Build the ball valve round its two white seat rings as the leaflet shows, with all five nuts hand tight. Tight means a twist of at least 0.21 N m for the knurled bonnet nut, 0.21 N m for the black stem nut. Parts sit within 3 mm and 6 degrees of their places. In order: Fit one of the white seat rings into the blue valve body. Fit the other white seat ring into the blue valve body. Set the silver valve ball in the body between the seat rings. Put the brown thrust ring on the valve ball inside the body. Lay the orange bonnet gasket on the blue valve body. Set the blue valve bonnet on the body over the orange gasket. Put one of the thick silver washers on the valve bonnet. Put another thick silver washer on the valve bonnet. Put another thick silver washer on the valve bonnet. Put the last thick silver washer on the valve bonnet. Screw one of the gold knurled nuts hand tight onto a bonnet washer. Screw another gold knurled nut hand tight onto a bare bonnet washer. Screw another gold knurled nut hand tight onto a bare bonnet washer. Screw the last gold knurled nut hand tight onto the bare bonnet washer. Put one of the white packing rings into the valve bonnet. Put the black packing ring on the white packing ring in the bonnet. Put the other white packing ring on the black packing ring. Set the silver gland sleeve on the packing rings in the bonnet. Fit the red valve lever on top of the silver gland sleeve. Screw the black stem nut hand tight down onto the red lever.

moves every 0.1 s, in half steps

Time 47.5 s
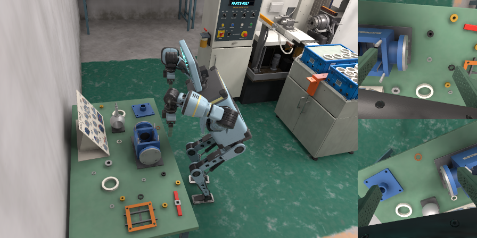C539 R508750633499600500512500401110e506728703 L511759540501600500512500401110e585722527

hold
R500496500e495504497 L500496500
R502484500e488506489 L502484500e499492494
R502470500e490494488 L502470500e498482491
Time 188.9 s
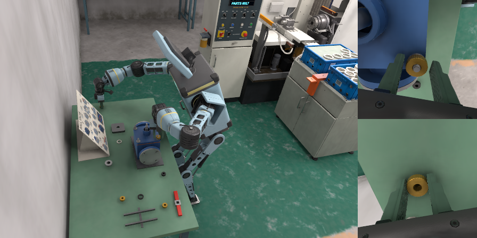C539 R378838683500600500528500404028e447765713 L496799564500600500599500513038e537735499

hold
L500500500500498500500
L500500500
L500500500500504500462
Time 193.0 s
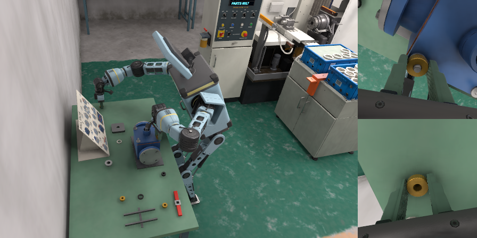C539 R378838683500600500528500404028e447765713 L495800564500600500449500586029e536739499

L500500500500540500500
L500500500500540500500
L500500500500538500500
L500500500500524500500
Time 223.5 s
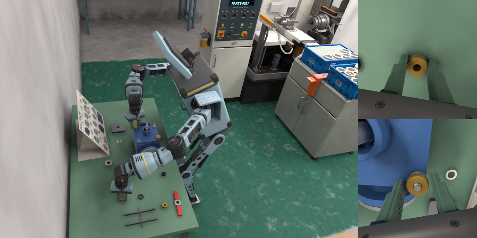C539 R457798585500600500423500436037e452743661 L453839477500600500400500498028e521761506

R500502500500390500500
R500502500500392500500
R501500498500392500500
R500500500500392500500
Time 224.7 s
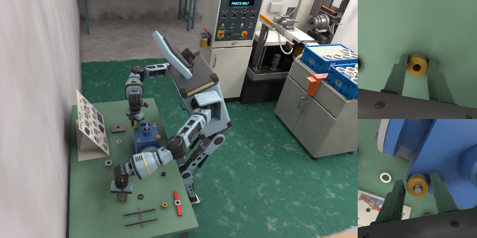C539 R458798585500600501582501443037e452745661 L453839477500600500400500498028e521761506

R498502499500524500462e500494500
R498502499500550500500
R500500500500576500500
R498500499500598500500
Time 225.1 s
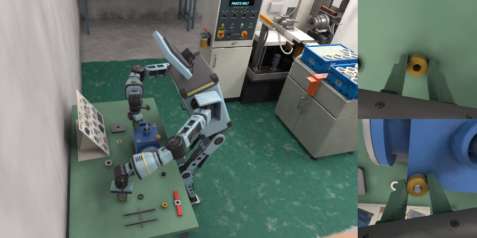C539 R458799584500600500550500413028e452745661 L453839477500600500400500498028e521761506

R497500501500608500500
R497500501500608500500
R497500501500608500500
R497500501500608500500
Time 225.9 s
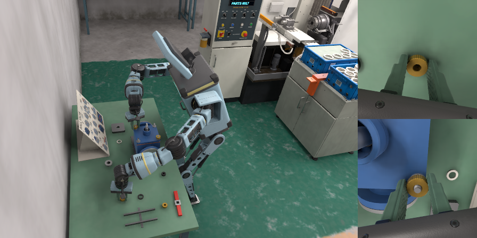C539 R458799584500600500410500457028e452742661 L453839477500600500400500498028e521761506

R498500506502610501500
R498500506502604501500
R498500506502584501500
R500500506502566501500
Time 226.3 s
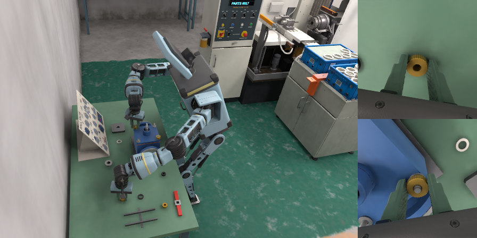C539 R457799584500600499403500526028e452741661 L453839477500600500400500498028e521761506

R501500504502558501500
R501500504502554501500
R501500504502554501500
R501500504503554499500
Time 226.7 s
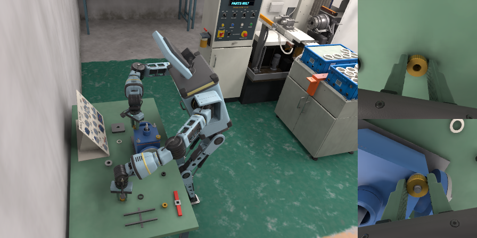C539 R457799584500600500423500563028e453740661 L453839477500600500400500498028e521761506

R501500504503554499500
R501500504502556501500
R501500504500556500500
R501500504500554500500
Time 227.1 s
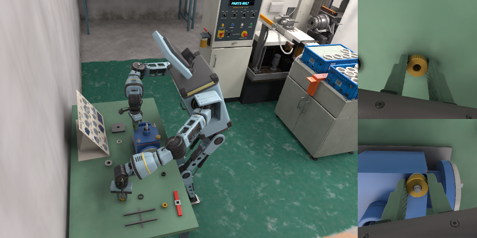C539 R457799584500600499454500589029e453740661 L453839477500600500400500498028e521761506

R500500500500498500500 L500500500
hold
hold
hold
hold
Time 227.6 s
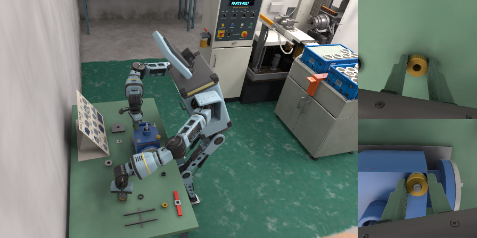C539 R458799584500600499450500587028e453740661 L453839477500600500400500498028e521761506

R498500499500512500500
R498500499500528500500
R498500499500536500500
R498500499500538500500
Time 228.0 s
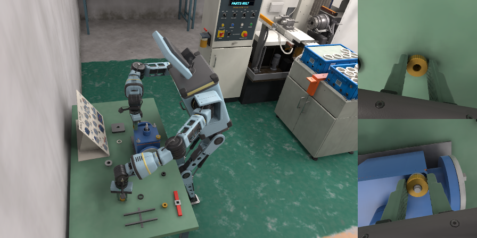C539 R457799584500600500468500595028e453740661 L453839477500600500400500498028e521761506

R500500500500538500500
R500500500500536500500
R500500500500522500500
R500500500500510500500
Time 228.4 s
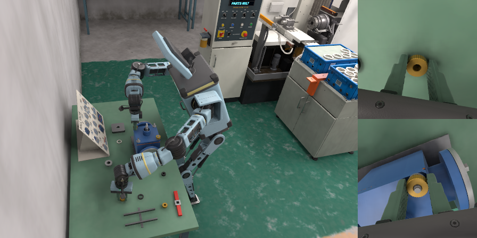C539 R457799584499600500487500599028e453739661 L453839477500600500400500498028e521761506

hold
hold
R500500500500502500510 L501472503500494500500
R500496500 L505440506500486500500
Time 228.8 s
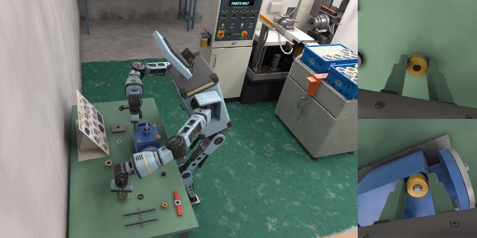C539 R457799584499600500488500599038e453739661 L453835477500600499400500495028e522760505

R500474500 L512416523502472501500
R499452502500496500500 L525410548503458499500
R494450511500474500500 L537420568503452499500e568454471
R485458520500448500500 L546440586503452499500e567464475
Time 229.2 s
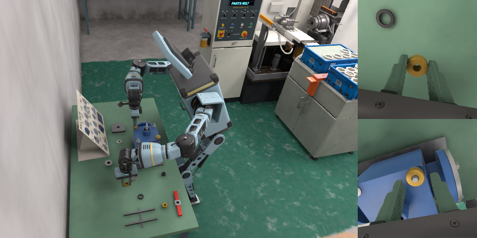C539 R456789586499600499474500597038e453735663 L459817488499600500407499464028e533750499

R474476536500430500500 L551450596503452499500e563474480
R465492552500420500500 L554452601503450499500e553480485
R460502561500414500500 L555450605503448499500
R459506563502412501500 L555450605503448499500
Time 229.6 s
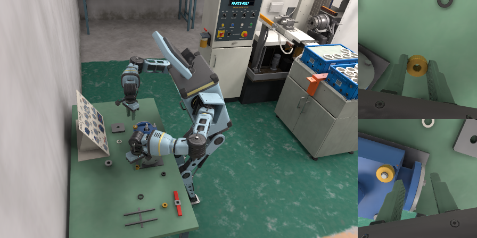C539 R448788597499600499423500564038e449735673 L471806510499600499427499432028e546745495

R458504560502414501500 L550450606503448499500
R458504558501414498500 L550452608503448497500
R460504559501416498500 L543452610503448499500
R463504557500420500500 L538454613503448499500e482476505
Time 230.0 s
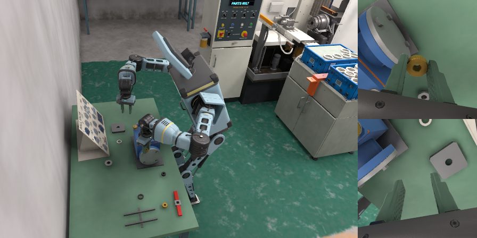C539 R439788610500600500400500504038e445738686 L481795534499600499459499409028e549742495

R468504547500434500500 L533454615503448497500e463466509
R475502534500448500500 L528456616503448497500e448464517
R486502519500470500500 L521458618503448499500e433458527
R496500507500490500500 L514460622503448499500e419452537
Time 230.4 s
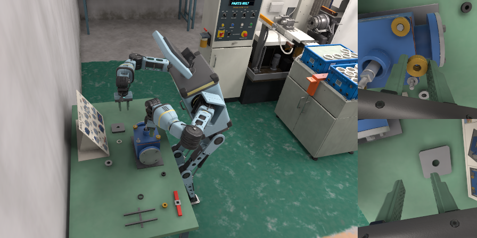C539 R435789617500600499404500472038e444739693 L487785559499600499498499400028e539734499

L507462622503448499500e411448549
L501464622503448499500e407446563
L500474620501450498500e411444570
L500492611503452499500e420454573
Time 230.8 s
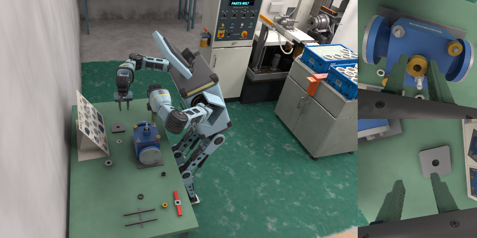C539 R435789617500600500404500472038e444740693 L487779585500600499536499407028e519722512

R500502500 L501520578503462499500
L501538538503472499500
L500532513502484501500
L499512504
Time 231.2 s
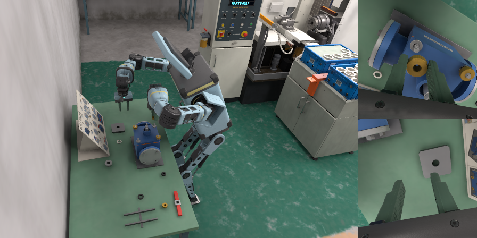C539 R435789617500600500404500472038e444740693 L487784593500600500552500414028e510720519

L499502502
hold
hold
L500504500
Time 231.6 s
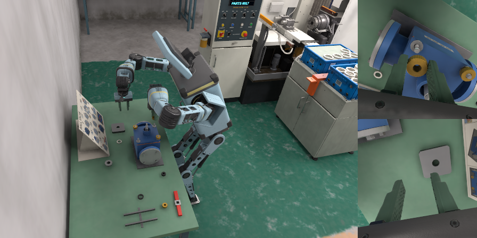C539 R435789617500600500404500472038e444740693 L487785593500600500552500414028e510721519

L500508500
L499510502
L501510503
L502512501
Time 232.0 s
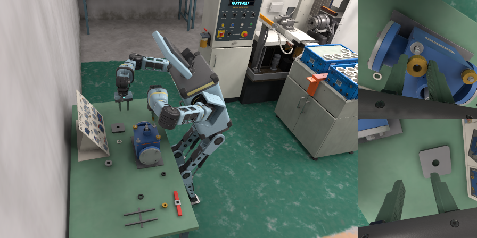C539 R435789617500600500404500472038e444740693 L488787593500600500552500414028e510722519

L500512500
L500510500
L499510502
L499512502
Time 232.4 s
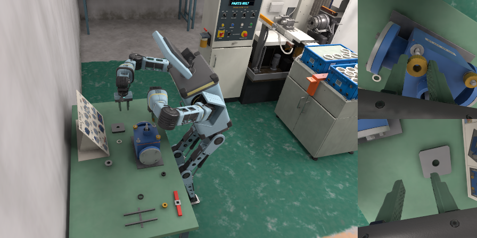C539 R435789617500600500404500472038e444740693 L487790593500600500551500414028e509723519

L500512500
L500510500
L500510500
L500510500
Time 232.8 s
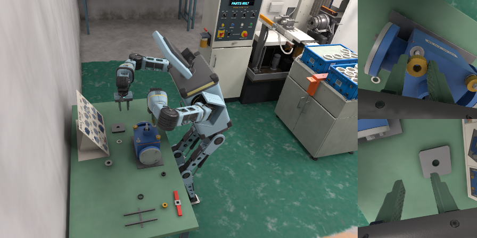C539 R435789617500600500404500472038e444740693 L488792593500600500551500414028e508724519

L500510500
L500512500
L500512500
L500510500
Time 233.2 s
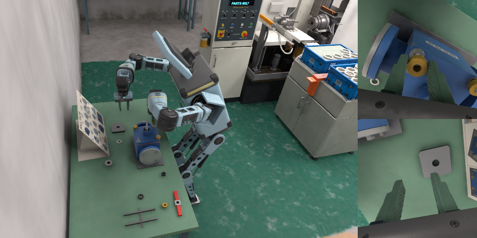C539 R435789617500600500404500472038e444740693 L488794593500600500551500414028e507726519

L500510500
L500512500
L500512500
L500510500
